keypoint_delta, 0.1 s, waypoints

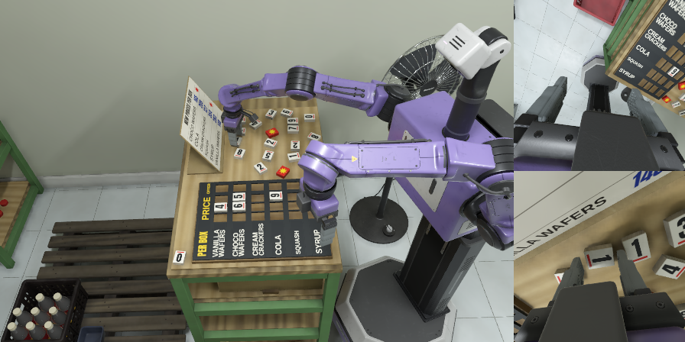R -140 1216 1264, 0 100 0, 28 0 96, 53. L 97 858 597, 0 100 0, -35 0 94, 94. Base. Camera 1262, -4 75 66, 100 5 0

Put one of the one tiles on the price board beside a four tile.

R500514499498501502500501502 L500500500 B499500501
